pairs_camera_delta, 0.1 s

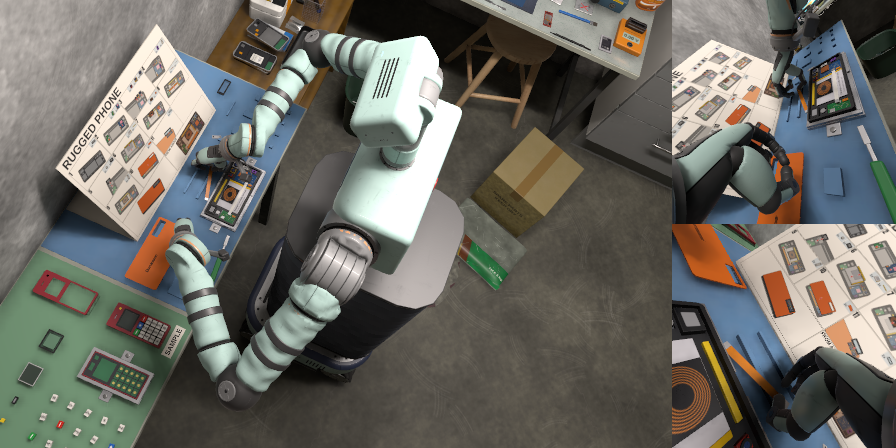R -330 -142 1618, -19 32 93, -98 -13 -15, 5, tips 14 27 90, 15 52 92, 5 37 62. L -354 39 1484, -18 36 92, 29 91 -30, 0, tips 15 -32 89, 17 -46 91, 6 -38 52. Base. Camera 2297, 17 -36 -92

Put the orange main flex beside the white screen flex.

R: position x=+1 y=-3 z=-3 grip=-1 thumb thumb_x=+0 thumb_y=+1 thumb_z=+0 index index_x=+0 index_y=+0 index_z=+0 middle middle_x=+0 middle_y=+0 middle_z=+0 | L: position x=+0 y=+0 z=+0 thumb thumb_x=+3 thumb_y=-19 thumb_z=-13 index index_x=+3 index_y=+17 index_z=-14 middle middle_x=+0 middle_y=+1 middle_z=+3 | base forward=+0 left=+0 turn_left=+0.0
